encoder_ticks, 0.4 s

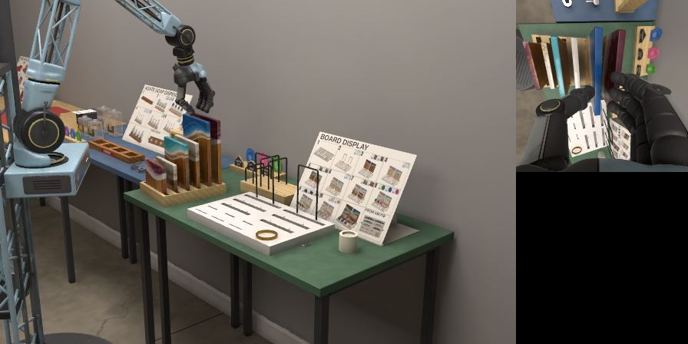R joints -24 12 12 114 0 40 8, 558 358 329, 19 18 -97, 87 43 25, 24, tips 0 -25 176, 30 22 178, 0 22 178, -30 22 178. Torso joints 526. Base. Camera 506 -2070 812, 11 95 -29, 99 -12 0
1778,2180,2185,3343,2049,2502,2144,24,0,-25,176,30,22,178,0,22,178,-30,22,178,526,0,0,2048

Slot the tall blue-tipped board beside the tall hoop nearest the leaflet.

1768,2187,2188,3353,2046,2485,2157,24,0,-25,176,30,22,178,0,22,178,-30,23,178,526,0,0,2048
